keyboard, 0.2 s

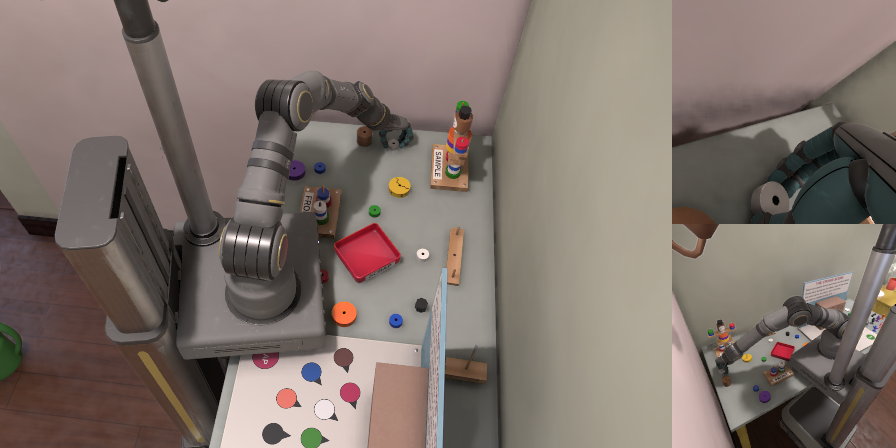R 138 1188 1059, 0 100 0, 97 0 25, 23, tips 13 19 105, 18 55 105, 3 55 105. Base. Camera 1961, -1 83 56, 100 1 0

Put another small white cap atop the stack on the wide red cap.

> a2 r24 s2 x16 thumb 0 1 -1 index 0 -2 -1
